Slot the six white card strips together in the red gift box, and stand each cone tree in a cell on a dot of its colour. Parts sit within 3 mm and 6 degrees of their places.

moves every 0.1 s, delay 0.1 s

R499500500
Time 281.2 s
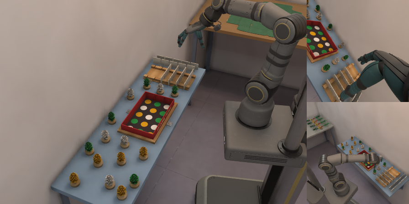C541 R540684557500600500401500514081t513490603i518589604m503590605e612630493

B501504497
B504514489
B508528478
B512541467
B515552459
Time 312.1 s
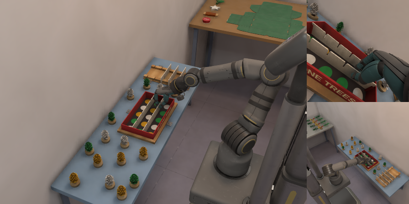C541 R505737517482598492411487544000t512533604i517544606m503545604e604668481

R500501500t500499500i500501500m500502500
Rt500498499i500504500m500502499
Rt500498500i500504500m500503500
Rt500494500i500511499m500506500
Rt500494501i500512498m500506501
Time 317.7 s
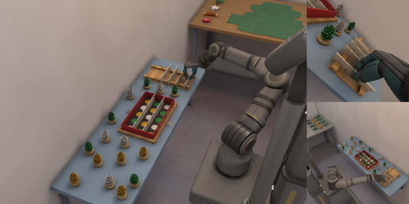C541 R542736569495600503409494540000t512533605i518546606m503546606e617689497

Rt502513494i499492496m501494497
hold
hold
R499491500t501511496
R499481499
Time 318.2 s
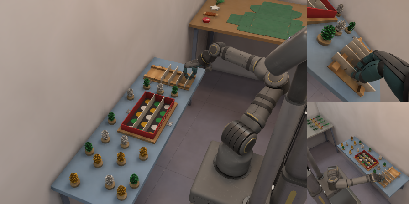C541 R542736569495600503409494540000t513535604i517545605m504546606e617689497

R497468496500499500500
R493460491500496500500
R485461480500489500500
R477467469501483500500
R470477459501478500500
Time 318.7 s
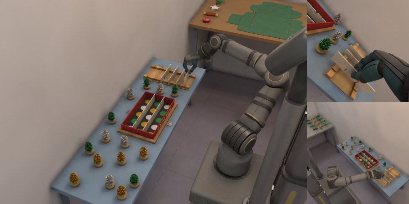C541 R540723565495600503406494534000t513535604i517545605m504545605e615685495

R467486455501476500500
R466493452500476500500
R466497452501476500500
R466499452501476501500e495506510
R465500452501476501500e492507513
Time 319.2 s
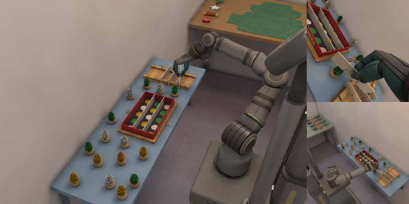C541 R526718546494600503400494501000t513535604i517545605m504545605e613685497

R465500452500476501500
R465500452500476500500
R466500452501476500500
R466500452501476500500
R466500452501476500500
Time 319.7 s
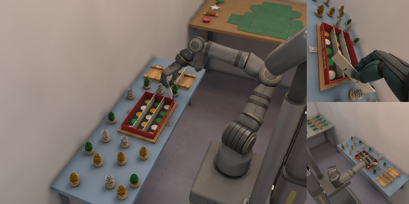C541 R511718523492600502407493463000t513535604i517545605m504545605e607686503

R465500452501476500500
R465500452500476500500e468503518
R466500452500476501500
R467500454500476501500
R469502456501476501500
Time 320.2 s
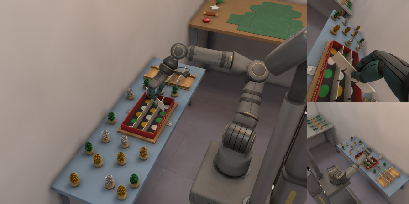C541 R498718505492600500423494436000t513535604i517545605m504545605e593687509

R472505461501476500500
R477509468501476500500
R484513478501476500500
R490514487501478501500
R495511493500484501500
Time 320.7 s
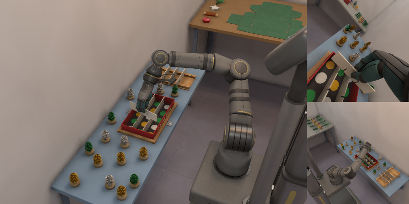C541 R488721491492600499450495414000t513535604i517545605m504545605e578690513

hold
R499502499500497500500
hold
hold
hold
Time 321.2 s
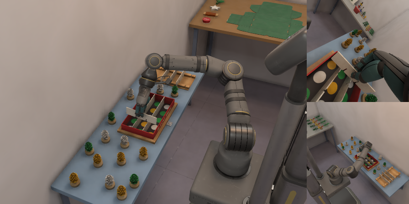C541 R487723490492600498459495409000t513535604i517545605m504545605e575691514

hold
hold
R501499501
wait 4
R500502500501499501500
R501504500501498501500
R502506501502497502500
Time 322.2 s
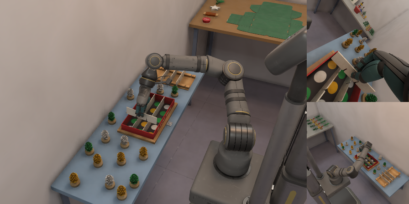C541 R487724490491600499461495408000t513535604i517545605m504545605e576691514

R501507501
R501507501501498501500
R500507500
R500507500
R501506500
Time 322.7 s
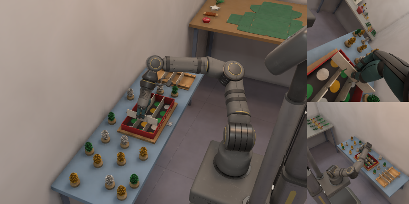C541 R488727490490599500463496407000t513535604i517545605m504545605e576692515

hold
R501503500499500499500
R500502500498500497500
R499503500498500495500
R498503501498500495500
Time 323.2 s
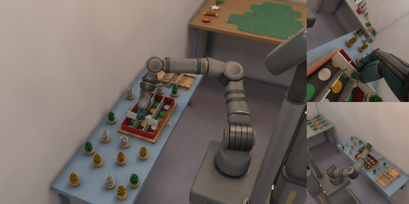C541 R488728490493600498462496407000t512535604i517545605m504545605e576693515

R498504501499500496500
R499505501
R499506501
R500507500
R500507500
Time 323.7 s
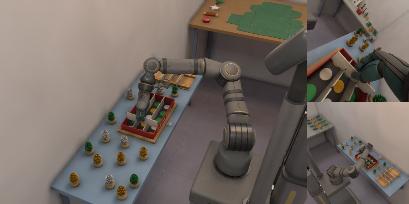C541 R487730490496600497462496407000t513535604i517545605m504545605e574694515

R500507500
R500507500
R500508500
R500508500
R500508500
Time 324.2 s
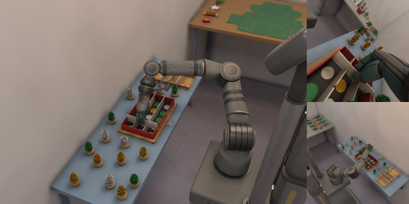C541 R487734490496600497462496407000t512535604i517545605m504545605e574694516

R500507500
R500507500
R500506500t501509497i500495498m500497499
R500505500t500502499i500499499m500499499
Rt500499500i500501500m500501500
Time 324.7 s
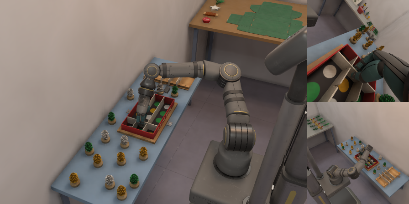C541 R487736490496600497462496407000t512534604i518546605m504545605e574695516

Rt500499500i500501500m500501500
Rt500498500i500502500m500502500
Rt500498500i500503500m500503500
Rt500493500i500506500m500507500
Ri500506500
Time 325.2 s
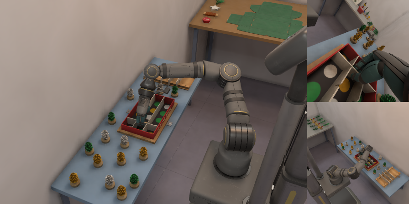C541 R488737490496600497462496407006t512531604i518549605m504549605e574696516

hold
hold
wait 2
R500498501
R500489501500501500500
R501479502500504500500e503496498
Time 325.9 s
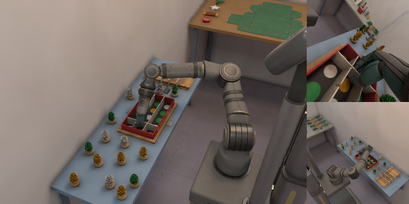C541 R488736490496600497462496407015t512526604i518553605m504553606e574695516

R506472511499510500500e513492496
R512472522499517500500e525490495
R519479535499522500500
R524487544499524500500
R528494549499525500500
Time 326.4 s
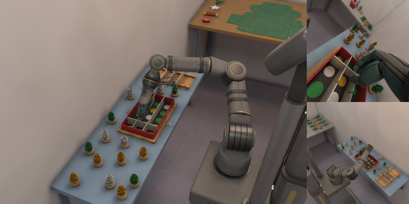C541 R492726498495600497445495417015t512526604i518553605m504553606e584692514

R529497551500525500500
R529499551500525500500
R528499552500524500500
R528500552499525500500
R528500552499525500500
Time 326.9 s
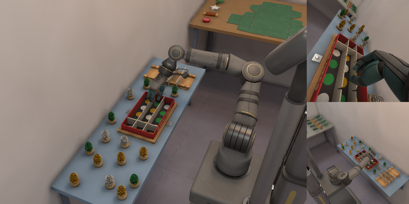C541 R504725519494600498419494441015t512526604i518553605m504553606e599691510

R528500551500525500500e521500490
R528499551500524499500
R528499552500524499500
R528499552500525500500
R529500552500525500500
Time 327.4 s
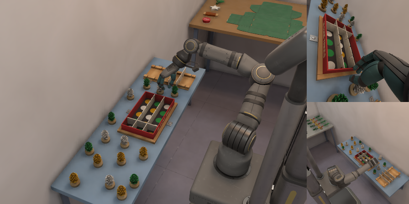C541 R516725541494600499404494474015t512526604i518553605m504553606e606690506

R529499551500525500500
R528500550499525500500
R526499548500524500500
R523499544500524500500
R520499538500524500500
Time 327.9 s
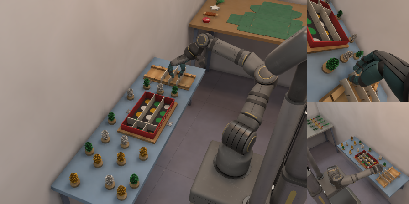C541 R528725564494600501401494513015t512526604i518553605m504553606e608689504

R516500531500525500500
R513500523500524500500
R508500514500517500500
hold
hold
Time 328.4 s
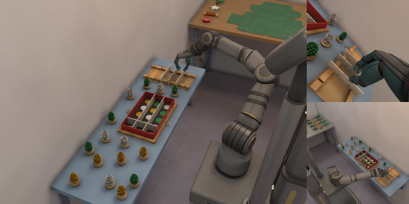C541 R534725573494600502409494540015t512526604i518553605m504553606e608685501

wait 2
R499499500
R499501500
R499508499
R499518499500500499500
R499524499
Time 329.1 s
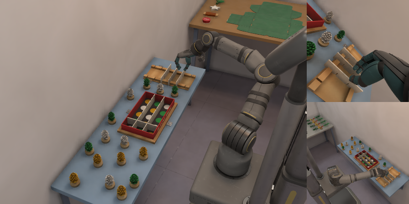C541 R534726573494600502409494541015t512526604i518553605m504553606e608685501

R499525500
R499521499
R499515500t500502500i500498500m500496499
R500510500t500505500i500496500m500494499
hold
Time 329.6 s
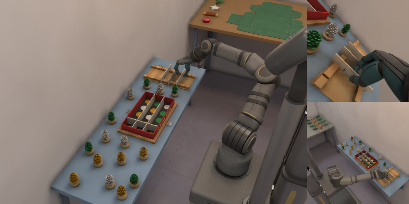C541 R533735573495600502409494541012t512527604i518552605m504551605e609687502

Rt500504500i500496500m500496500
R499501500t500504500i500496500m500496500
Rt500504500i500496500m500496500
Rt500504500i500496500m500501500
Rt500504500i500495500
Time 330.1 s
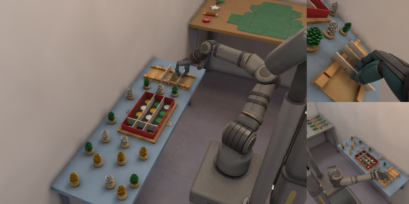C541 R533736573495600502409494541001t512533604i518547605m504546605e609688502

Rt501500500i500498500m500499500
Rt501505498i500497498m500497499
Rt501510496i499494497m500495499
Rt501513495i499492496m500495498
hold
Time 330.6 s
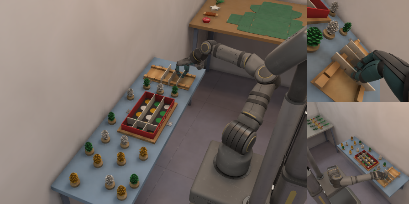C541 R533736573495600502409494541000t513535604i517545605m504546605e609688502

R500494500i500492497m500495498
R500486500
R498474498
R496463495500498500500
R492459487500493500500
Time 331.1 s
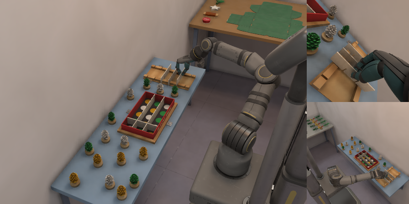C541 R533729572495600502409494540000t513535604i518545605m504545605e608685501

R486461477501485500500
R481469468501480500500
R477477461501477500500
R475485457501476500500e500504503
R473491455501476500500
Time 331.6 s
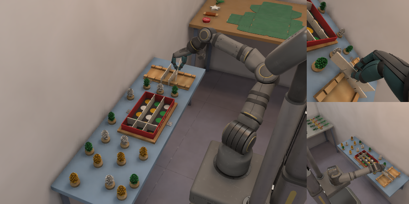C541 R526717560494600502401494515000t513535604i518545605m504545605e607684501

R473495454501476500500
R473498454500476500500
R473499454500476501500
R473500454501476501500
R473500454501476501500
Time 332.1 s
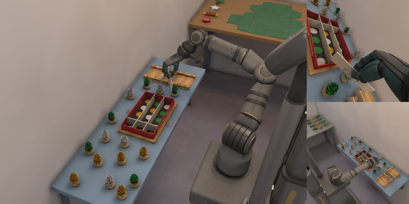C541 R514716538493600502403493477000t513535604i518545605m504545605e605686503

R473500454501476500500
R473500454501476500500
R473500454501475500500
R473500454501476500500
R473500455500476500500
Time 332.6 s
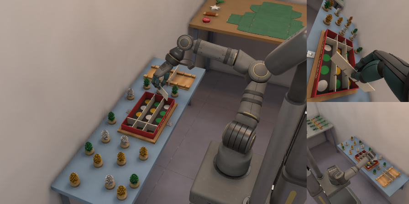C541 R504716521492600501415494447000t513535604i518545605m504545605e598686507

R474502456500476500500e472506513
R475505458500476501500e471508513
R478509463501476501500e471510513
R482513470501476501500
R488515479501476500500
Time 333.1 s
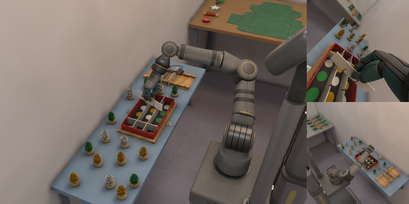C541 R493719503491600499441494419000t513535604i518545605m504545605e586689512

R492517488501476500500
R496513494501480500500
R498508498
hold
hold
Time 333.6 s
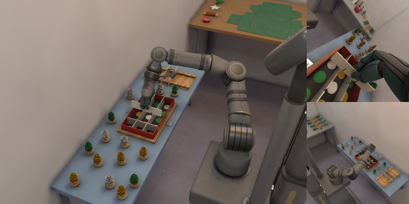C541 R492723501492600498459495409000t513535604i518545605m504545605e579693515

R500500500
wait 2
R500502500501500501500
R500504500
R500506501502500502500
R500507501502500501500
R500507501
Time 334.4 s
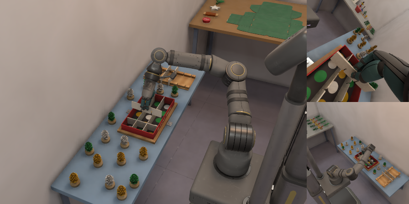C541 R492725501490600500459496409000t513535604i518545605m504545605e580693515

R500507500
R501507500
R501505500
R502504500
R501503500499500498500
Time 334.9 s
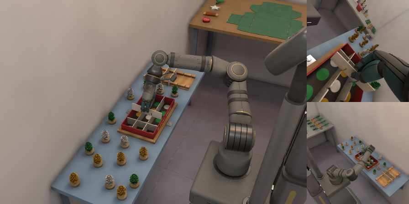C541 R492727501490600501459497409000t513535604i518545605m504545605e581694515

R499503500498500496500m500495497
R498503500498500495500
R498503501498500495500
R498504501
R498505501
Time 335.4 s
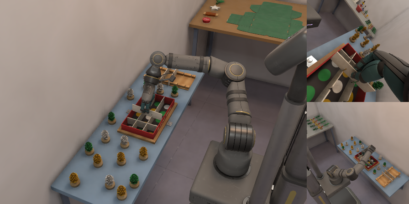C541 R492729501495600499459497409000t513535604i518545605m503545605e578694516

R499506501
R500507500
R500507500
R500508500
R500507500
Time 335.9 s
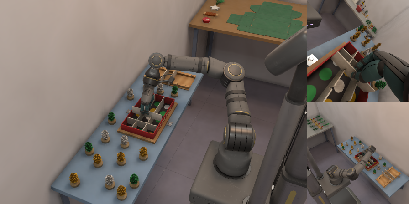C541 R492731501496600498459497409000t513535604i518545605m503545605e578695516

R500508500
R500508500
R500508500
R499507501
R499507501
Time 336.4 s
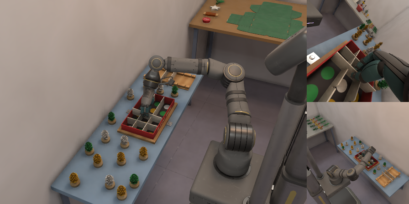C541 R492735501496600498459497409000t513535604i518545605m503545605e578696516

R499506500t501507498i499495498m500497499
R500505500t500501500i500499500m500499500
R500503500t500499500i500501500m500501500
Rt500499500i500502500m500502500
Rt500498500i500502500m500502500
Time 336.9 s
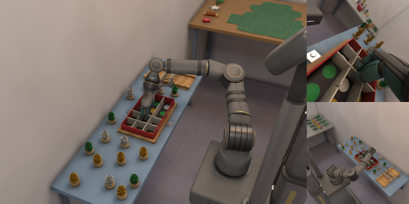C541 R492736501496600498459497409000t512533605i518546605m503546605e579697517

Rt500498500i500503500m500503500
Rt500493500i500506500m500506500
hold
Rm500504500
Ri500502500
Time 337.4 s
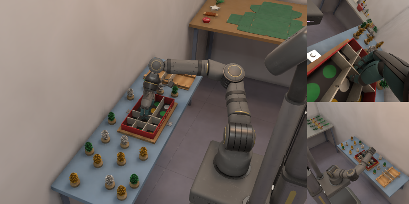C541 R492736501496600498459497409014t512526605i518552605m503552605e579697517

hold
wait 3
R500490500500501500500
R500480502500503500500
R504472509500510500500
R508472519499517500500
